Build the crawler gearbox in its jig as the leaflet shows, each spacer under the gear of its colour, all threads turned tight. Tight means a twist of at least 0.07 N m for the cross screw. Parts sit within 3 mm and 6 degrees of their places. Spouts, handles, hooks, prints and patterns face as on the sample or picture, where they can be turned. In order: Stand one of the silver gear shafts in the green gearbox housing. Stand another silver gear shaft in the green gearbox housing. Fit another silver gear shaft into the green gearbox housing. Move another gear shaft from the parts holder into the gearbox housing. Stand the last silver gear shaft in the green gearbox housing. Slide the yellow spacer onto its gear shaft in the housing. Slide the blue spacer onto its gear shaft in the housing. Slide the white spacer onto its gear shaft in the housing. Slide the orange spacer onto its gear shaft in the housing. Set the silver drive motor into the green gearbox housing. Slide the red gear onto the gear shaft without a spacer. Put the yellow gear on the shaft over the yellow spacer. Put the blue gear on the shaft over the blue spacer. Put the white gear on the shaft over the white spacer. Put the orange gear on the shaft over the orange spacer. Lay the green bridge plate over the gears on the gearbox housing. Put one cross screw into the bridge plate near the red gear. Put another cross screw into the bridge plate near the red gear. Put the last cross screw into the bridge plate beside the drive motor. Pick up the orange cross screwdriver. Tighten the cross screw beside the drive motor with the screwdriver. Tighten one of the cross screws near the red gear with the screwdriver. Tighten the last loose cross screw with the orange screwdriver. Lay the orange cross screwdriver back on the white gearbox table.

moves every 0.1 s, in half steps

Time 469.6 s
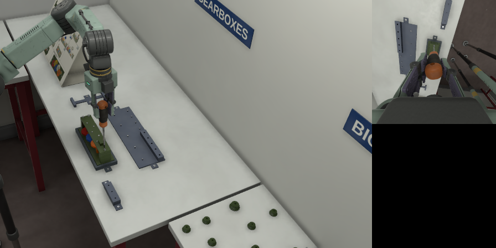C541 R456718507500600500429500430031e417681585

R500502500500392500500e503504500
R502502501500394500500
R500500500500394500500e500500500
R500500500500394500500e500502500
R500502500500392500500e503504500
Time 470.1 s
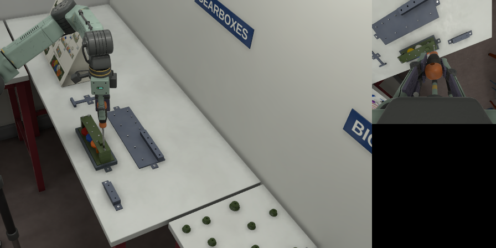C541 R456719507500600500519500402031e417681585

R500500500500390500500e503504500
R500500500500394500500e500500500
R500502500500394500500e503504500
R500502500500398500500
R500506500500422500500
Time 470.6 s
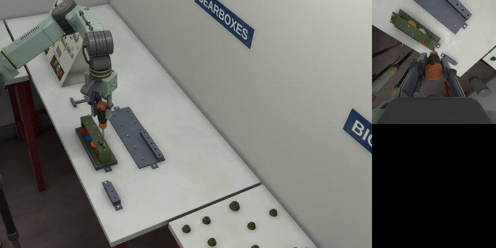C541 R456719507500600500592500462031e417681585

R500510500500450500500
R500508500498474499500
hold
hold
hold
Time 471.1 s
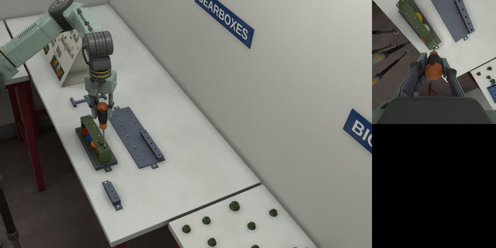C541 R456720507500600500599500485031e416678585

R501506498499544502500
R501506498499588502500
R500506500499606502500
R500506500499610502500
R498506499499612502500e523544498
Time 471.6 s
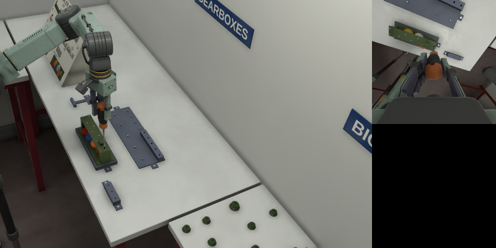C541 R456720507501600500567500425031e421687585

R500506500499608502500e511522499
R500504500499610502500e506512500
R500506500500610500500e502504501
R498504499500610500500e503504500
R500504500502610501500e500500500
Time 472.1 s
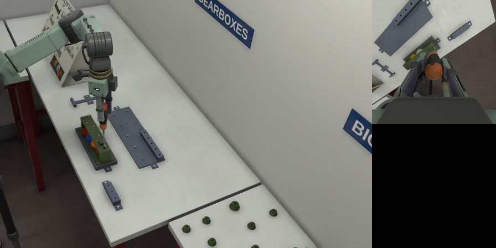C541 R456720507500600500476500403031e423690585

R500504500502610501500e501502498
R499504502500606500500e500500500
R499504502500608500500e502504501
R500504500502608501500e500500500
R500504500502610501500e501502498
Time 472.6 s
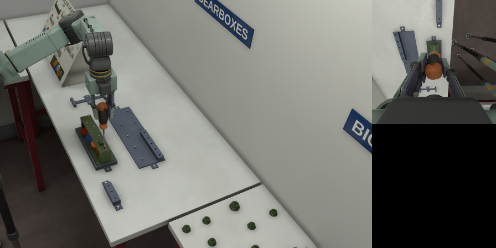C541 R456720507500600499406500466031e423690585

R500506500501610498500e500500500
R499504502501610498500e500500500
R502504501500608500500e500498500
R502504501500610500500e500502500
R502504501501608498500e500500500
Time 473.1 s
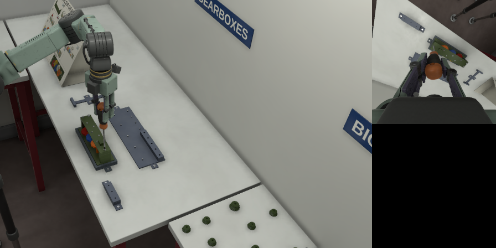C541 R456720507499600499420500560031e422690585

R500504500501608498500e503502497
R502504501500608500500e500500500
R502504501500610500500e500502500
R500506500500608500500e499500502
R500504500501610498500e502502501
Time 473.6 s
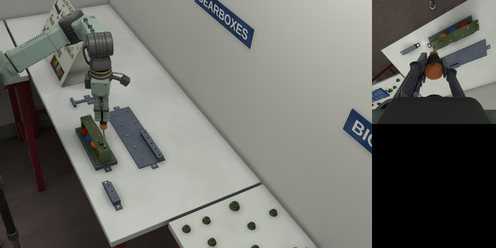C541 R456720507500600500505500600031e422690585

R500504500500602500500e508516499
R503504500500566500500
R501504498500526500500
hold
hold
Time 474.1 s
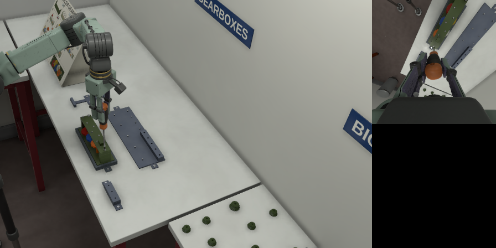C541 R456720507500600501551500586031e424692584

R502498501498494499500
R500492503498480499500
R499492502500448500500e486476504
R498496499500416500500e479464506
R501498498500400500500
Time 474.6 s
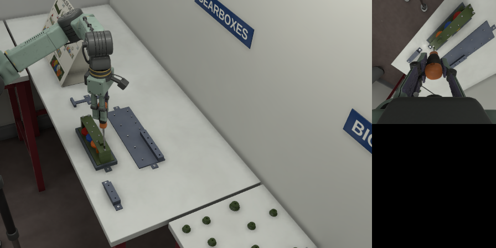C541 R456719507500600500517500599031e421688585

R500500500500394500500e476458504
R500500500500394500500
R498498499500394500500e490484499
R501500498500396500500
R503500500500396500500e500500500
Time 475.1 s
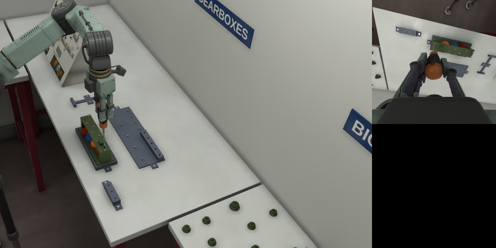C541 R456719507500600500428500570031e417681585

R500498500500398500500e504506501
R500500500500396500500e503504500
R501502498500396500500e500500500
R501500498500398500500e497496500
R500498500500398500500e503504500
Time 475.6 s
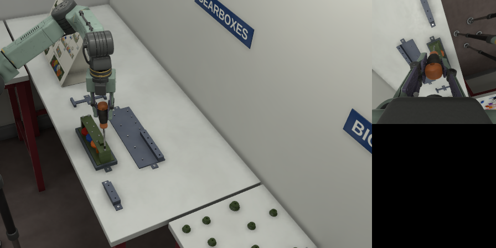C541 R456719507500600500402500482031e418681585

R502498501500396500500
R502500501500394500500e500500500
R502500501500394500500e500502500
R500500500500396500500e502506501
R499500502500394500500e497496500
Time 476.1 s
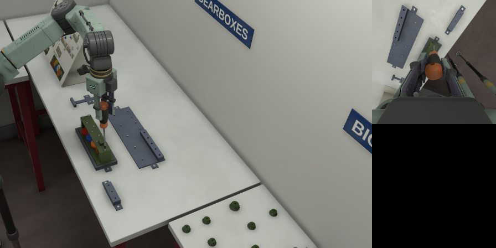C541 R456719507500600500458500409031e417681585

R499500502500396500500e499498502
R502500501500396500500e502504501
R502500501500396500500e502502501
R500500500500394500500e504506501
R497500500500394500500
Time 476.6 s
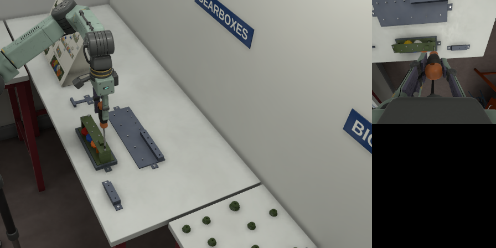C541 R456719507500600500551500414031e418681585

R499500502500402500500e500502500
R499504502500424500500
R500510500500458500500
R500508500500520500500
R500504500500576500500
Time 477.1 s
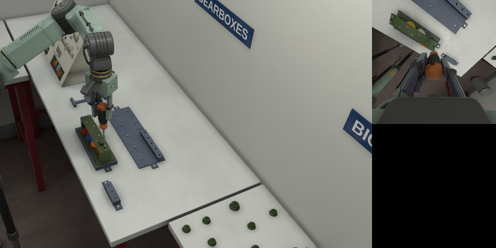C541 R456720507500600500584500446031e418682586

R503504500500604500500e521534497
R503502500500610500500
R501502498500612500500e519534495
R500504500501612498500e507512498
R500504500500612500500e504506498
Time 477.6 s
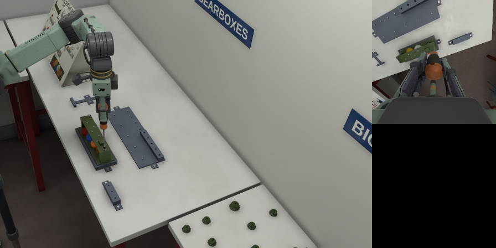C541 R456720507500600500503500400031e422690585

R500502500500610500500e500498500
R500504500500612500500e504506498
R500504500501610498500e498496499
R500504500501612498500e503504497
R500502500501610498500e500496497
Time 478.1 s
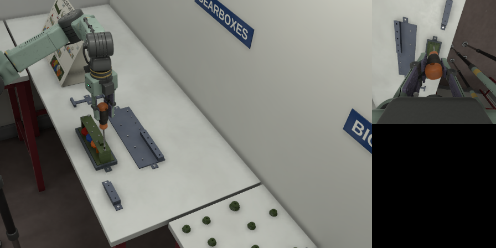C541 R456720507500600500417500444031e422690585

R500504500501610498500e504506498
R500504500501610498500e499498502
R500504500501610498500e503506500
R500504500500610500500e497496500
R500504500500610500500e500502500
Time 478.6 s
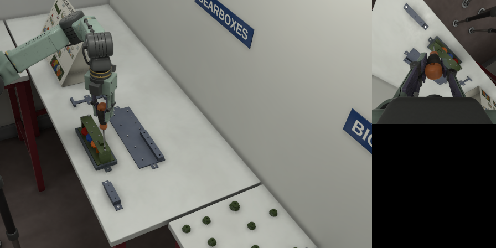C541 R456720507500600500409500541031e423690585

R500504500500608500500e497498503
R500504500500610500500e503506500
R499504502500608500500e499500502
R500504503500610500500e502506501
R502504501500608500500e497498503
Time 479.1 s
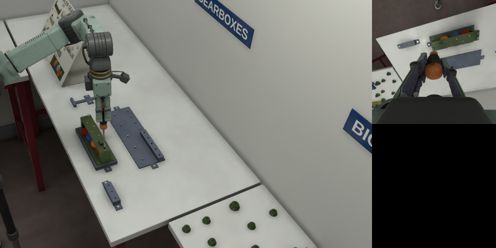C541 R456720507500600500484500599031e423691585

R502504501500610500500e499498502
R500504500501604498500e496492502
R500502500501566498500
R500502500500526500500
hold
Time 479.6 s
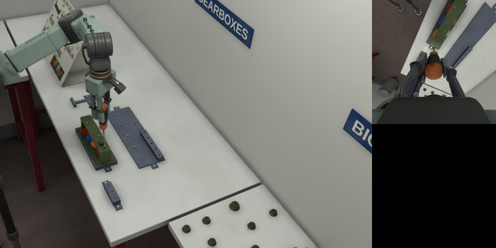C541 R456720507500600500551500586031e422690585

hold
R500498500500490500500e494490500
R500492500500478500500e492482501
R500492500500446500500e487474500
R498496499500414500500e480464502
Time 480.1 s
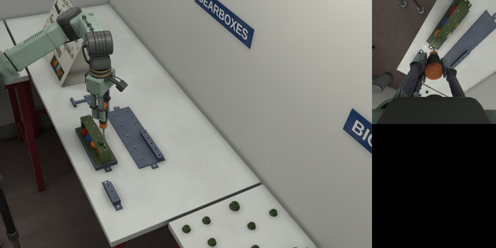C541 R456719507500600500533500594031e421687585

R501500498500400500500
R501498498500396500500e484474500
R500498500500396500500e490484499
R500500500500396500500e503504500
R500500500500396500500
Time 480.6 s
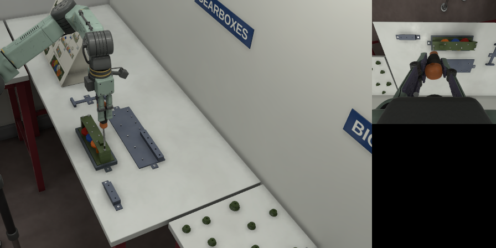C541 R456719507500600500443500582031e418681585

R501500498500396500500e501500498
R501500498500396500500e501500498
R501500498500396500500e504504498
R502500501500398500500
R500500500500398500500e498498499
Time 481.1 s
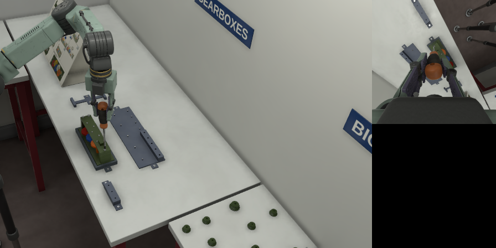C541 R456719507500600500400500501031e417681585

R500500500500398500500e506508500
R502500501500394500500e503504500
R502498501500396500500e500500500
R500498500500398500500e497496500
R500500500500396500500e503504500
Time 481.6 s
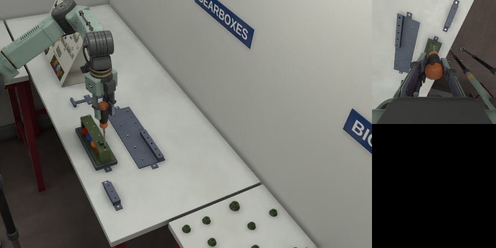C541 R456719507500600500441500419031e417681585

R500500503500394500500
R499500502500396500500e499500502
R499498502500398500500e502504501
R500500500499396502500e504508501
R502500501500394500500e502506501
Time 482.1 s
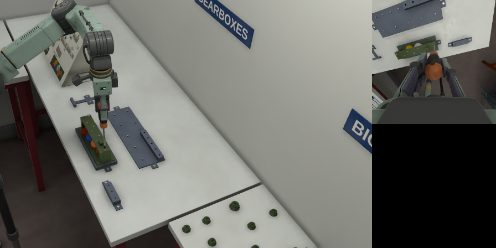C541 R456719507500600500534500406031e418681585

R500500500500398500500e499500502
R498502499500400500500e499498502
R499506502500422500500e503506503
R499510502500454500500
R500506500500518500500
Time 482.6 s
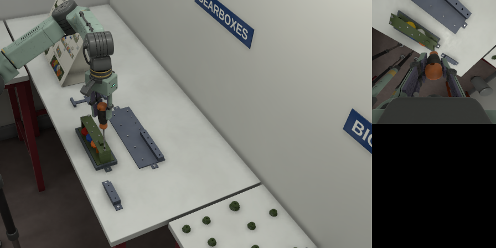C541 R456720507500600500588500453031e418682586

R501502498500576500500e517528499
R503502500500604500500e518530497
R502502501500612500500
R500502500501610498500e517528496
R501502498501610498500e505506497
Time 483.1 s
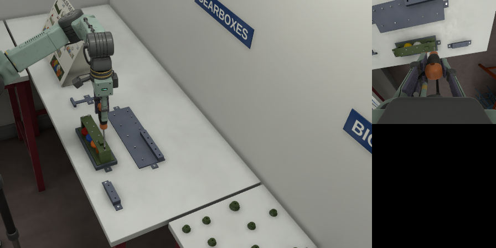C541 R456720507500600499522500402031e422690585

R501502498500608500500e501502498
R500502500501610498500e498498499
R500502500501610498500e501502498
R500502500501608498500e500498500
R500502500501608498500e501500498
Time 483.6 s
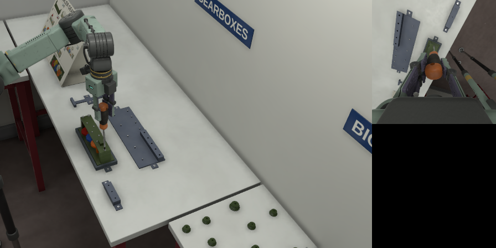C541 R456720507500600499430499429031e423690585

R500502500501610498500e498496499
R500502500501612498500e501502498
R500502500501608498500e500498500
R500502500501608498500e500500500
R500502500501608498500e497496500
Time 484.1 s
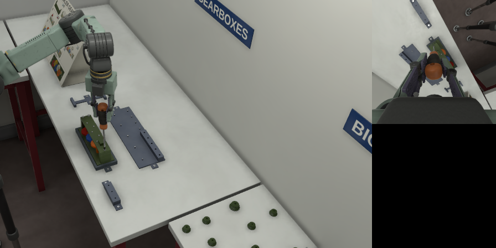C541 R456721507500600500402500522031e423690585

R500502500501608498500e500502500
R500502500500608500500e499500502
R500502500500608500500e502504501
R499502502500608500500e497498503
R499504502500612500500e500504503
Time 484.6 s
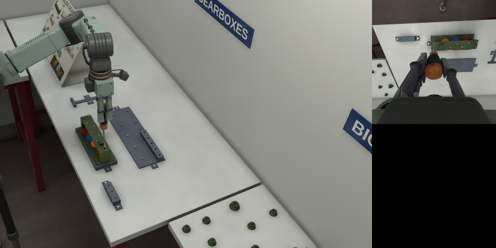C541 R456721507500600500465500594031e423690585

R499504502500610500500e497498503
R502504501500610500500e502504501
R502502501500602500500e499498502
R500502500500564500500
R500502500500524500500
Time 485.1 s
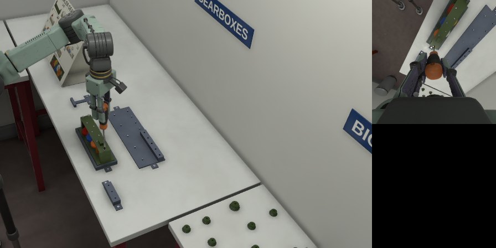C541 R456721507500600500550500587031e422690585

hold
R500502500500500500500
hold
R500498500500492500500
R500492500500478500500e493484499
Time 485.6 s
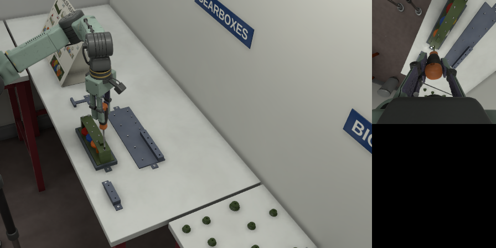C541 R456721507500600500550500587031e423691585

R500492500500446500500e484468500
R498496499501414498500e479460500
R500498497500398500500
R501498498500394500500
R500500500500396500500e490482499
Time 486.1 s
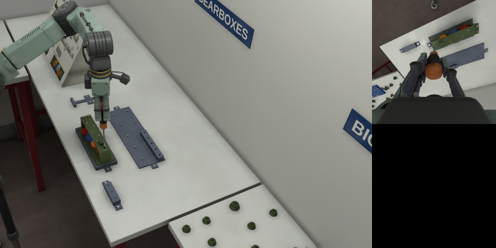C541 R456720507500600500479500598031e418682585

R500500500500396500500e499498502
R500500500500398500500e500500500
R501500498500396500500e500500500
R501500498500394500500e497496500
R500500500500396500500e503504500
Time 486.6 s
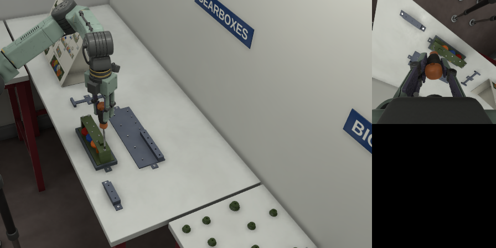C541 R456720507500600500408500539031e417681585

R502500501500396500500e502504501
R502500501500396500500e503504500
R502498501500394500500e498496499
R500498500500396500500e500500500
R500500500500394500500
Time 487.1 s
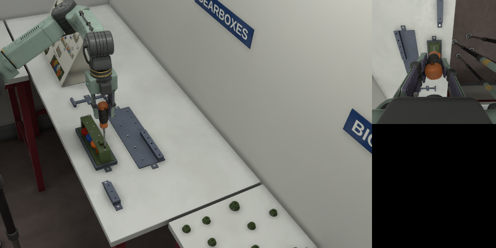C541 R456719507500600500415500447031e418681585

R500500500500394500500e498498499
R502500501500396500500e504508501
R502500501500396500500e502504501
R502500501500396500500e499500502
R499498502500394500500e497496500
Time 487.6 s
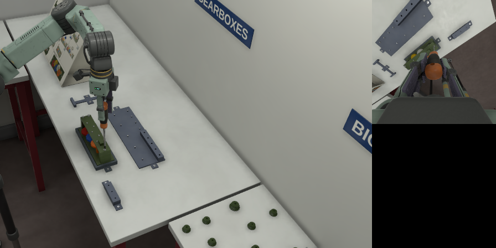C541 R456720507500600500495500400031e417681585

R499498502500394500500e502504501
R500500500500394500500e502502501
R500502500500398500500e502504501
R500500500500398500500e496494502
R499504502500422500500e503508503
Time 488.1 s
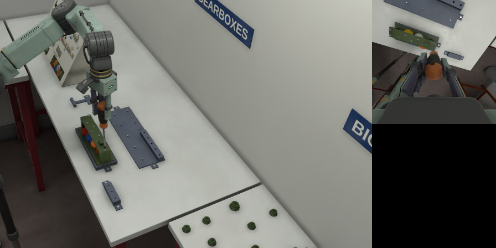C541 R456720507500600500579500438031e417681586

R499508502500458500500e509518502
R500510500500520500500
R501504498500576500500e514524499
R501502498500604500500
R501502498500610500500e519532495
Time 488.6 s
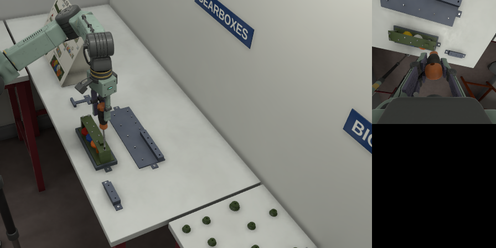C541 R456721507500600500559500419031e421688586

R500502500500610500500e515528497
R500502500500610500500e504508498
R500502500501610498500e497494500
R500502500501610498500e498496499
R500502500501608498500e498494499
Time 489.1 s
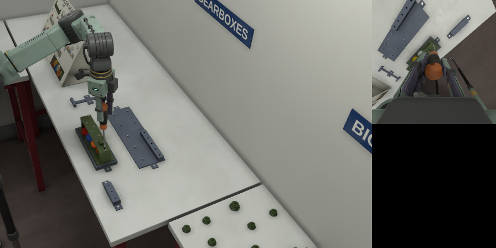C541 R456721507500600500463500407031e422690585

R500502500500608500500e501500498
R500502500501608498500e500498500
R500502500501610498500e501502498
R500502500501610498500e499500502
R500502500501610498500e501502498
